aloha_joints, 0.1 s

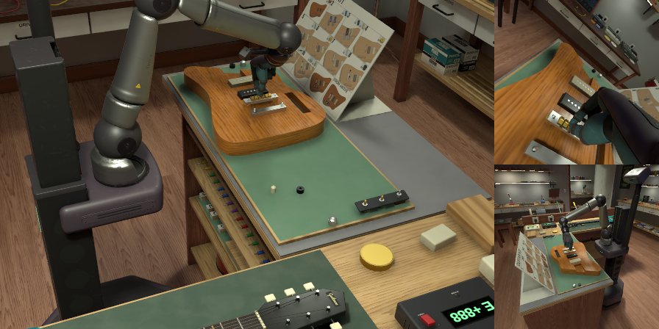R joints -10 21 -12 93 43 74 -107, 491 115 953, 0 0 -100, 0 100 0, 0, tips 14 43 124, 17 52 126, 6 44 65, -10 40 58, -21 41 53. Torso joints 557. Base. Camera -184 -1321 1831, 33 74 -58, 92 -39 2
[-0.168, 0.367, -0.211, 1.620, 0.758, 1.284, -1.873, 0.00, 0.014, 0.043, 0.124, 0.017, 0.052, 0.126, 0.006, 0.044, 0.065, -0.010, 0.040, 0.058, -0.021, 0.041, 0.053, 0.557, 0.000, 0.000, 0.000]

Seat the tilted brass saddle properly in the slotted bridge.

[-0.166, 0.374, -0.211, 1.615, 0.757, 1.284, -1.873, 0.00, 0.016, 0.054, 0.120, 0.018, 0.040, 0.121, 0.006, 0.045, 0.063, -0.011, 0.041, 0.056, -0.021, 0.041, 0.051, 0.557, 0.000, 0.000, 0.000]
